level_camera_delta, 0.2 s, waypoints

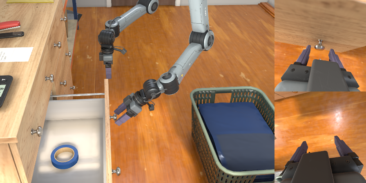R -140 910 1417, 0 100 0, -11 0 99, 94. L -66 909 1035, -70 71 -7, -10 0 99, 64. Base. Camera 1354, 1 59 80, 100 -2 0

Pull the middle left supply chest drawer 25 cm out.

R498499499500500500500 L516494500500500500530 B500500500
